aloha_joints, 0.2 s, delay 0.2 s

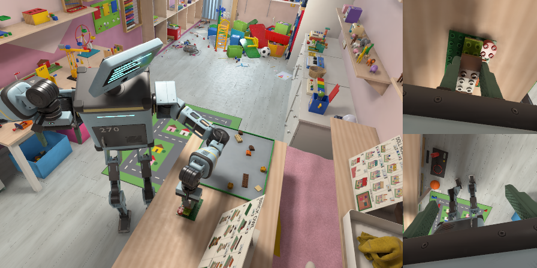R joints 141 34 -77 97 -59 114 -108, 400 -164 425, 0 0 -100, 0 -100 0, 110. L joints 83 50 -62 98 74 -100 12, 503 308 74, -1 1 -100, -51 -86 0, 31. Torso joints 459. Base. Camera 1150 167 1081, -73 19 -65, 19 98 8
[1.455, 0.872, -1.084, 1.706, 1.293, -1.743, 0.202, 0.28, 2.460, 0.602, -1.352, 1.690, -1.022, 1.998, -1.881, 1.00, 0.459, 0.000, 0.000, 0.000]

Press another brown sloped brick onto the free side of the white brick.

[1.440, 0.869, -1.090, 1.696, 1.280, -1.725, 0.195, 0.00, 2.460, 0.599, -1.353, 1.685, -1.023, 1.999, -1.883, 1.00, 0.458, 0.000, 0.000, 0.000]
